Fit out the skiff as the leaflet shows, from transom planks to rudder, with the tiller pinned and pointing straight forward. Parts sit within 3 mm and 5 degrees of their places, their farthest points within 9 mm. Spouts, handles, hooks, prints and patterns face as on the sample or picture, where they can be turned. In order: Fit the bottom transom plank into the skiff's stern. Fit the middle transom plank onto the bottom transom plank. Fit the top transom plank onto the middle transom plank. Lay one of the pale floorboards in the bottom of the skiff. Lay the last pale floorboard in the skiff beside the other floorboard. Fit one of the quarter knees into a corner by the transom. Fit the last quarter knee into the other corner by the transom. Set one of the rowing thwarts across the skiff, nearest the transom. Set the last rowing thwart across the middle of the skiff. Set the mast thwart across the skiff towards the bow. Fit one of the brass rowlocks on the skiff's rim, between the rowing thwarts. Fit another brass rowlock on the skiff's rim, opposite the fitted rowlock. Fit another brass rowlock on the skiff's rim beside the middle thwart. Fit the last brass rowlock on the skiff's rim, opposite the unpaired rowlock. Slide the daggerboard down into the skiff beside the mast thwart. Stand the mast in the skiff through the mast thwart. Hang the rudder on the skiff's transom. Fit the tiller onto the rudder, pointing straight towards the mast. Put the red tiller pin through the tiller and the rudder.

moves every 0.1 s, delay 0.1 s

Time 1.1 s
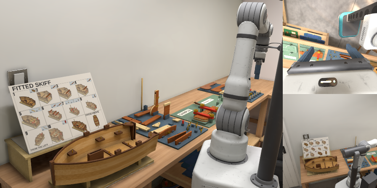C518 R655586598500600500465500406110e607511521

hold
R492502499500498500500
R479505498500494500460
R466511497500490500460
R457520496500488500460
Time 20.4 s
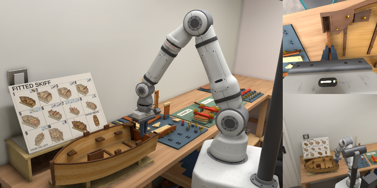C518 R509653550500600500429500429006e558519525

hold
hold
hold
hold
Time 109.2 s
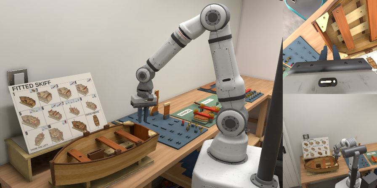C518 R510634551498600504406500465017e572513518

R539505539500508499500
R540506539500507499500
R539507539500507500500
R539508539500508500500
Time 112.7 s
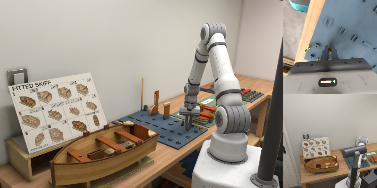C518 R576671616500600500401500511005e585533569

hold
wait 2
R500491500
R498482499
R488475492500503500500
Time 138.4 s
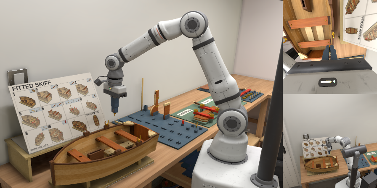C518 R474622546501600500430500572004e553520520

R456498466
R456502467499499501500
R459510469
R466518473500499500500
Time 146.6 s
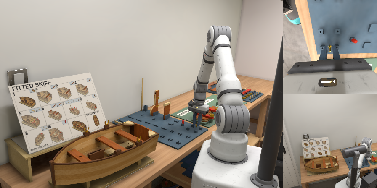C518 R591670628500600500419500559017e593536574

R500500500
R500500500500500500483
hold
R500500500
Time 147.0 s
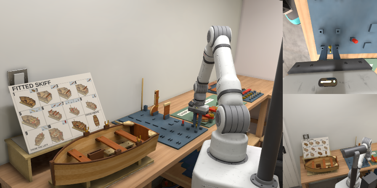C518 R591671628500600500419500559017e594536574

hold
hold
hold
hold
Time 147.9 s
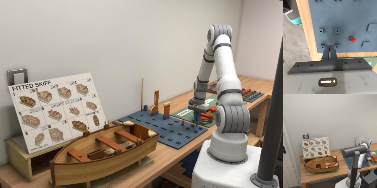C518 R591667627500600500419500559004e593534572

R474476467
R470477462499501500500
R469479460499502500500
R469480460
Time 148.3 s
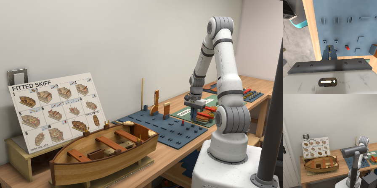C518 R581657614500600500420500560004e589524558

R469481460
R469481459499501500500
R469482459499502500500
R469482459
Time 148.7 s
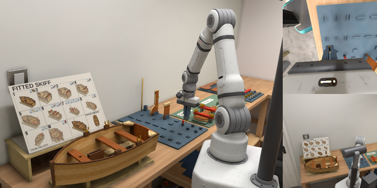C518 R567649597501600500421500562004e585517542

R468483459500501501500
R468483459500501501500
R468484459
R468484459499501500500
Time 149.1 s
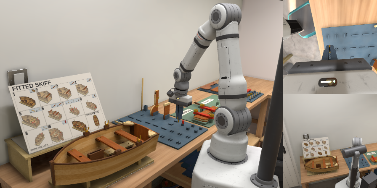C518 R554641579501600501423500563004e584512527

R468484459499502500500
R468485459499502501500
R467486459
R467486459499501501500
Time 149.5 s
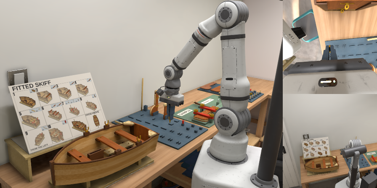C518 R541634561501600501424500565004e587510515

R466486459499501500500
R466486458499501500500
R466487458499501500500
R466488458499502501500
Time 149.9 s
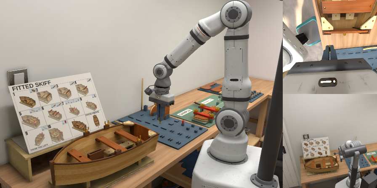C518 R527629543501600501425500566004e588509510

R466489458
R466490457499501500500
R465491457499501500500
R465492457
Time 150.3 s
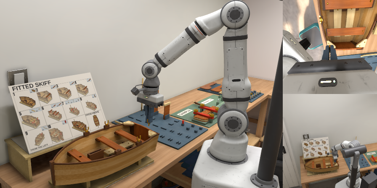C518 R513624525501600501426500568004e585510508

R465493457499502501500
R465495457
R465499457499501500500
R466504457499501500500
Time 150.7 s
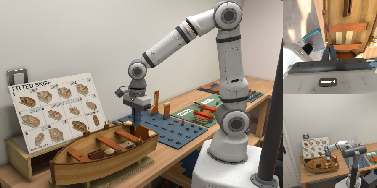C518 R499621507500600500428500569004e576511506

R468512460
R473519466500501500500
R483520479500501500500
R492518492
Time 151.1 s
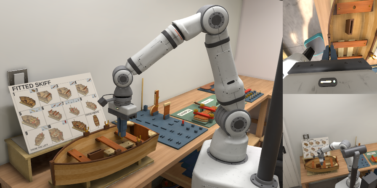C518 R486625490501600500429500570004e562515500

R498512499
R499508500
hold
hold
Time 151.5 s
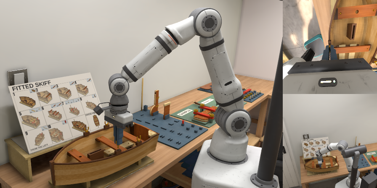C518 R484631488501600500429500571004e557517499

hold
hold
hold
R501501500
R501503500
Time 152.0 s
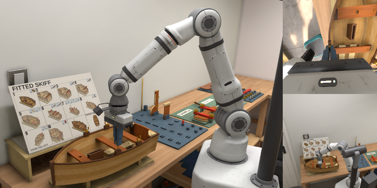C518 R484631488501600500429500570004e557517499

R500505500
R500506500
R500506500
R500506499
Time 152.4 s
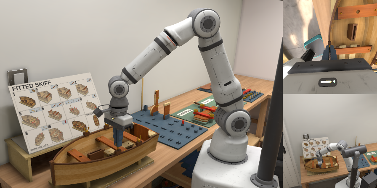C518 R484633488501600500429500570004e556518499

R500506499
R501506500
R501505500
R500503500
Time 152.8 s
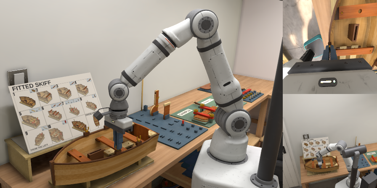C518 R484636488501600500429500570004e555518499

hold
hold
R500500500
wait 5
R500500500500500500513
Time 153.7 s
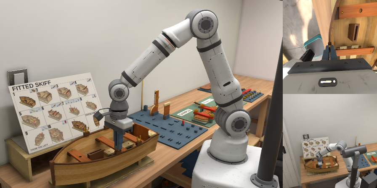C518 R484636488501600500429500570004e555518499

hold
hold
hold
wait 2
R500490500
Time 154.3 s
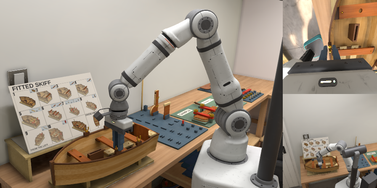C518 R484636488501600500429500570017e555518499

R501481503
R506478516
R512482532500500500513
R517488544
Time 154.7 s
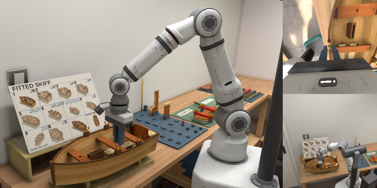C518 R485630490501600500429500570017e559516500

R519493549500499500500
R519497551
R519499552
R520500552501499500500
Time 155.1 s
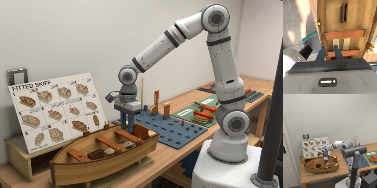C518 R493626510500600499428501570030e568513507

R520500551
R519501551
R519502552
R519503552501499500500
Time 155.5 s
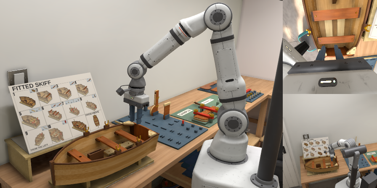C518 R501626532500600500428500569030e572512512

R519503551
R519503551
R519504552500499499500
R520505552
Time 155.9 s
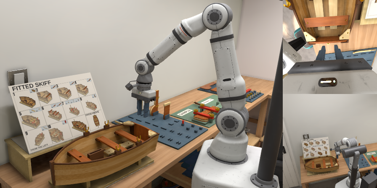C518 R509627554500600500427500569030e574512518

R519505552501499500500
R519504552
R519504552501499500500
R519506552
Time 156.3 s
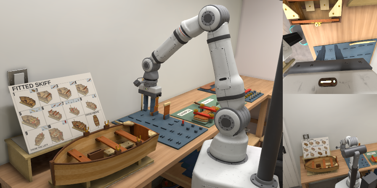C518 R517629576500600499426500568030e572514527

R519506552501499499500
R519506552
R519506552501499500500
R519507551
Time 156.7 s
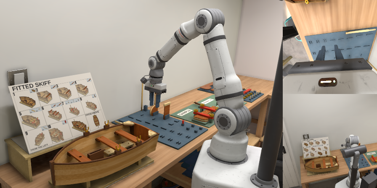C518 R525631598500600500426500567030e571518539

R519507551500499500500
R519507551
R519508551501499500500
R519508551501499500500
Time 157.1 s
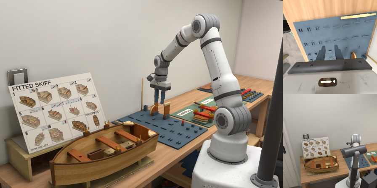C518 R534634620500600499425500566030e571525553

R519508551
R519509551500499500500
R519510550
R518512547
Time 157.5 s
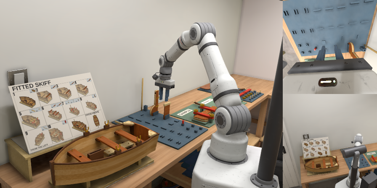C518 R542638642500600499424500565030e572534567

R516513543
R511513530501499500500
R506512516
R502508505
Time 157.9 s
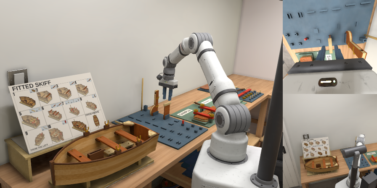C518 R548643660499600499423500564030e574546580

R500506501
R500503500
hold
hold
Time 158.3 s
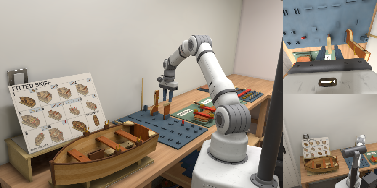C518 R549646661499600500423500564030e574548581

hold
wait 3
R500508499
R500515499
R501514499
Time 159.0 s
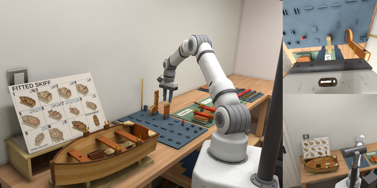C518 R549647661499600500423500564030e574548581

R501509499
hold
R500501500
R500500500500500500470
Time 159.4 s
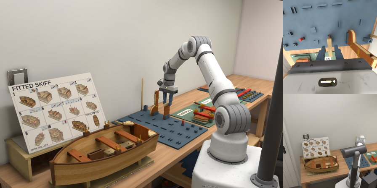C518 R549652661499600500423500564030e573549582

R500500500
hold
hold
hold
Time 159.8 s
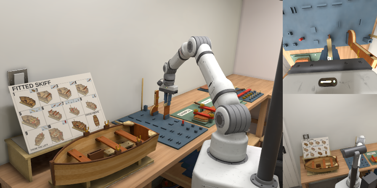C518 R549652661499600500423500564013e573550583

hold
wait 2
R500492500
R500485500
R500478500
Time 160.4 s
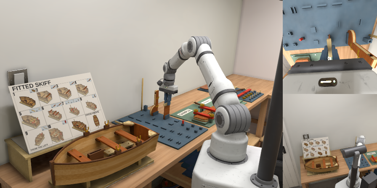C518 R549651661499600500423500564012e573549582

R499474498
R493468488
R486466475500501500500
R480469463
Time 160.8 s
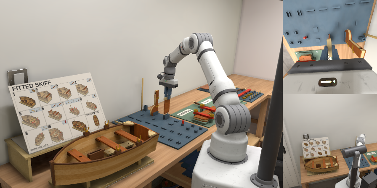C518 R548640659499600500423500564012e574544578

R476475457
R474479455499501500500
R474481454
R474483453499501500500
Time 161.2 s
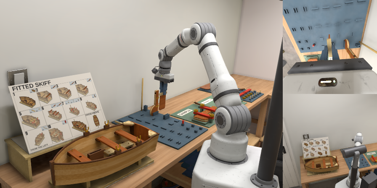C518 R538628642500600500424500565012e572532564

R474484453
R474485453
R474486453500501500500
R473487453
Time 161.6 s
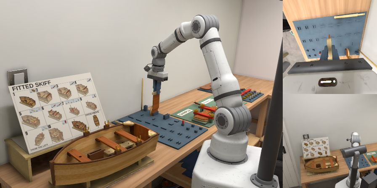C518 R527621622500600500425500566012e570523550

R473488452499501500500
R473489452
R473489452
R473489452
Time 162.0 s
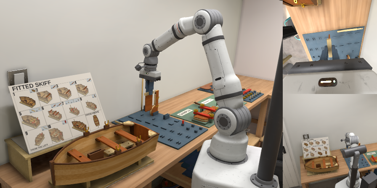C518 R516616601500600500426500567012e570518537

R473490452500501501500
R473492452
R473492452499501500500
R473493452
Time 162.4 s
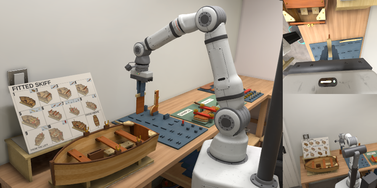C518 R504612580500600501426499567012e570515527

R473493452499501500500
R473494451
R472495451
R472496452499501500500
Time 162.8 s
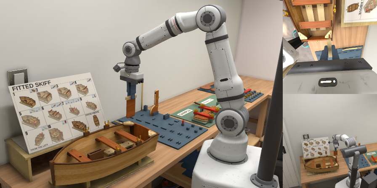C518 R493609559500600500427500568012e568514520

R473497452
R473498451
R472499451500501501500
R472501452
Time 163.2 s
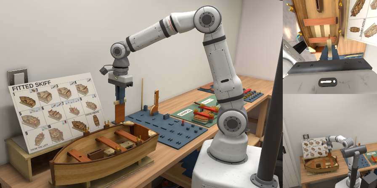C518 R481608538501600500428501569012e564515515

R473503452
R473506452499501500500
R473510452
R476518457
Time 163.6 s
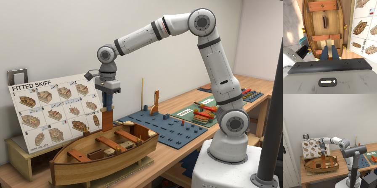C518 R469609517500600500429500570012e556518509

R480524464
R487524478500501501500
R494519490
R499512498
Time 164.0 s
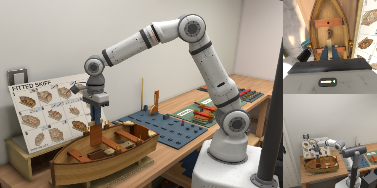C518 R461618502500600500429500571012e546523504

R501507500
hold
hold
hold
